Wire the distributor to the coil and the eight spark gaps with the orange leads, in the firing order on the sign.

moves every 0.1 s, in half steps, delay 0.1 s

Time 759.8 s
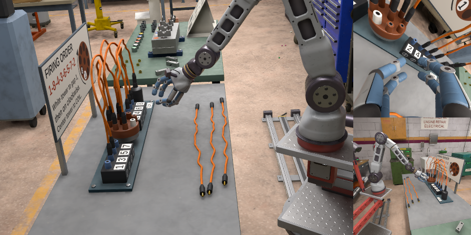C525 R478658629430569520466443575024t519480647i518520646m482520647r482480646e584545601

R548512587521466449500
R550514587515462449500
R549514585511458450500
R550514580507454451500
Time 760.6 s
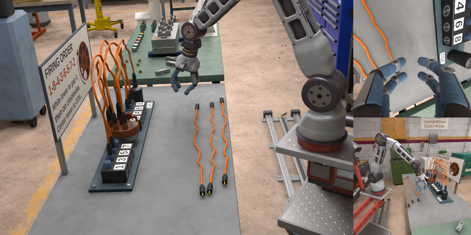C525 R500663663479597509405478524024t519480647i518520646m482520647r482480646e579550616

R549516551491474473500
R537518536492486484500
R527518525495496491500
R514512510499502496500
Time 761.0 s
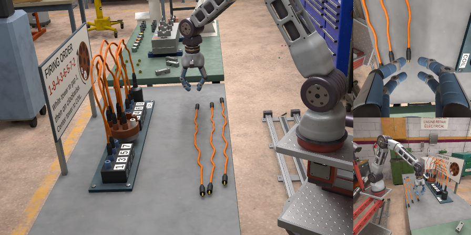C525 R510667674498600501400498504024t519480647i518520646m482520647r482480646e575554625

hold
hold
hold
R499516492500502500500
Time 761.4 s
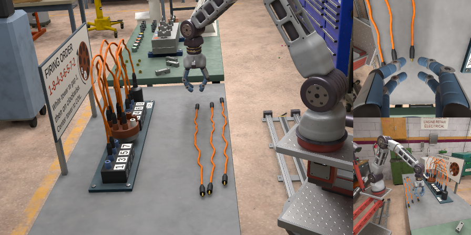C525 R512668676500600500400500505024t519480647i518520646m482520647r482480646e574555626

R498536482502504499500
R498554473502506499500
R497560472502506499500
R499560477
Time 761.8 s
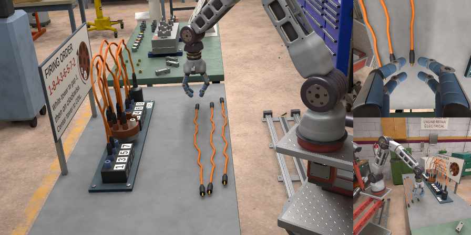C525 R511675672500600501400500507024t519480647i518520646m482520647r482480646e572556626

R499554485500502500500
R501538496
R501528497
R500516500
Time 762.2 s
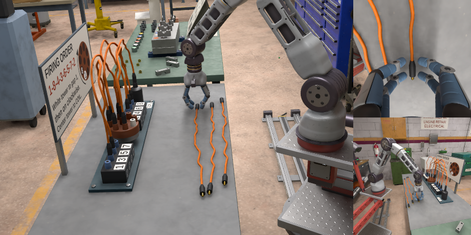C525 R511686669500600501400500509024t519480647i518520646m482520647r482480646e568559628

R500510500
hold
R500502500
hold
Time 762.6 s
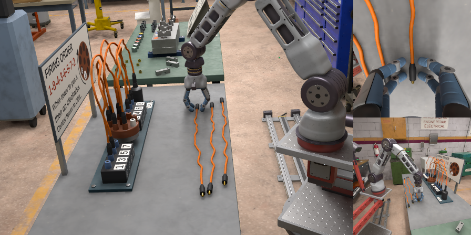C525 R511688669500600501400500509024t519480647i518520646m482520647r482480646e567560629

hold
R500502500t500504500i500497501m500496500r500502501
Rt500506500i500495501m500495500r500504501
Ri500495500m500495500
Rt500506500i500494500m500495500r500506500
Rt500506500i500494500m500495500r500506500
Rt500506500i500494500m500497500r500506500
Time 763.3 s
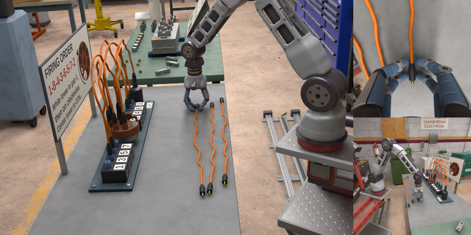C525 R511688669500600501400500509013t519486647i518516647m482515647r482484647e567560629

Rt500506499i500494499m500500499r500501499
R500504500t500506499i500494499
Rt500507499i500493499m500499499
Rt500504499
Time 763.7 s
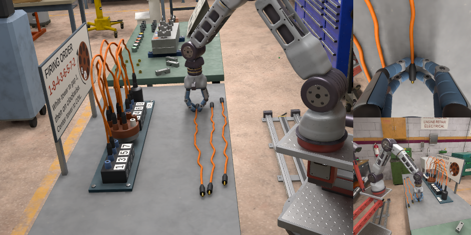C525 R511688669500600501400500509005t519491647i518512647m482516647r482485647e567560629

Rt500511495i500485494m500486495r500515495
Rt500521488i500472484m500472486r500528486
Rt500528483i500462475m500463478r500537478
hold
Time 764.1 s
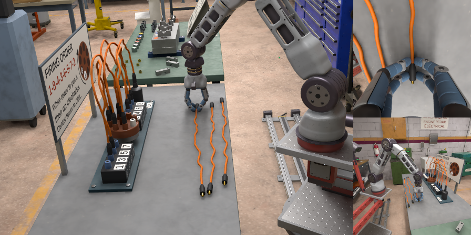C525 R511688669500600501400500509004t519491648i518511647m482514646r482487646e567560629

R499496498502500499500
R496484493503498503500
R485470482507502508500
R472460467511508513500
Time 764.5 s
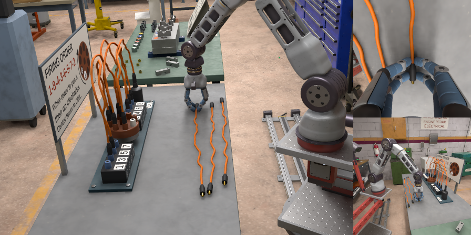C525 R511687669499600502400499509003t519492647i518511647m482514646r482488646e567560628

R461460452511518522500
R452462444513530534500
R447466442511540540500
R446468444504542545500
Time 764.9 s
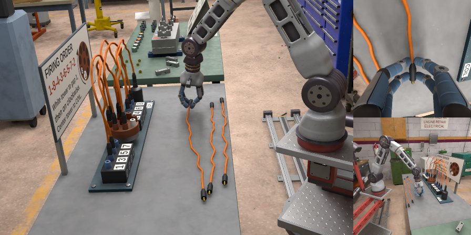C525 R503679660485598511404483520003t519492647i518511647m482514646r482488646e573553618

R448470450498540545500
R453472454495536544500
R453474454493532542500
R450470451487530544500
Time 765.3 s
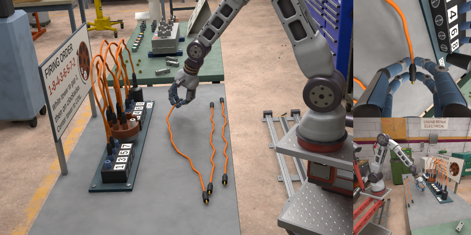C525 R492672649460589520423455546003t519492647i518511647m482514646r482488646e577549610

R447468448482528548500
R447468448480526547500
R449470449477520545500
R450470451473518545500
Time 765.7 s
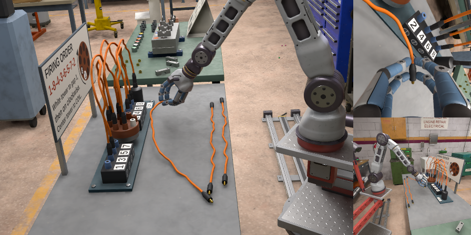C525 R480665639437575521452441565003t519492647i518511647m482514646r482488646e579548606

R449468449468516549500
R449464449462514551500
R453464452459512549500
R458468455457510548500
